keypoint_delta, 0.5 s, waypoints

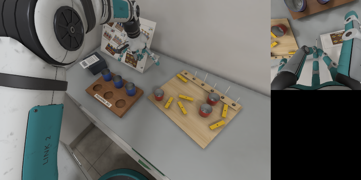R -37 502 589, 8 99 11, 31 -13 94, 0, tips 0 -7 146, 104 -33 136, 6 7 147, -5 6 147, -103 -34 136. Base. Camera 672, -10 80 60, 99 12 0

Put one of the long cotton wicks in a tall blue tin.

R303476508492500489492502489t500501499i500500500m498497499r501497499l500500500 B500500500
